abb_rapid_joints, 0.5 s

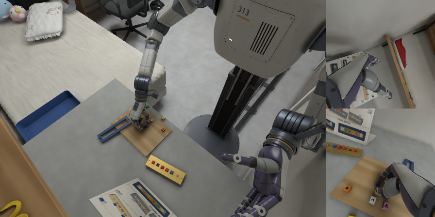R joints -7 47 -29 101 36 -28 37, 426 -239 804, 0 40 -92, 100 1 0, 14, tips 15 26 124, 15 68 126, 7 43 74, -10 40 66, -21 39 59. L joints 3 19 -9 142 -7 -57 131, 526 191 1257, 79 -59 14, -61 -75 26, 96, tips 15 12 123, 21 -106 124, 4 -106 125, -13 -107 122, -28 -104 102. Torso joints 838. Base. Camera 652 135 1642, -37 -38 -85, -68 73 -3
T_ROB_R: MoveAbsJ [-7.2,46.7,-29.2,100.5,36.0,-27.5,37.2], vmax, fine, tool0;
T_ROB_R: g_MoveTo 14.4;
T_ROB_R: Set_thumb [15.4,26.2,124.3];
T_ROB_R: Set_index [14.9,67.8,125.6];
T_ROB_R: Set_middle [6.7,43.4,74.2];
T_ROB_R: Set_ring [-9.8,39.8,66.4];
T_ROB_R: Set_little [-21.4,38.9,59.5];
T_ROB_L: MoveAbsJ [3.1,19.0,-8.8,141.7,-6.8,-57.0,130.5], vmax, fine, tool0;
T_ROB_L: g_MoveTo 96.0;
T_ROB_L: Set_thumb [15.0,12.0,123.1];
T_ROB_L: Set_index [21.1,-105.6,124.2];
T_ROB_L: Set_middle [4.0,-106.2,125.3];
T_ROB_L: Set_ring [-12.6,-106.9,121.5];
T_ROB_L: Set_little [-28.2,-104.4,102.2];
Set_torso [837.6];
Set_base [0.0,0.0,0.0];

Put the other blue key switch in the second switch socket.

T_ROB_R: MoveAbsJ [-7.2,46.7,-29.3,100.2,36.2,-27.3,37.1], vmax, fine, tool0;
T_ROB_R: g_MoveTo 5.5;
T_ROB_R: Set_thumb [15.4,32.0,124.3];
T_ROB_R: Set_index [15.9,60.6,125.7];
T_ROB_R: Set_middle [6.6,43.5,74.4];
T_ROB_R: Set_ring [-9.9,40.3,66.0];
T_ROB_R: Set_little [-20.8,39.1,58.6];
Set_base [-0.1,0.0,0.0];
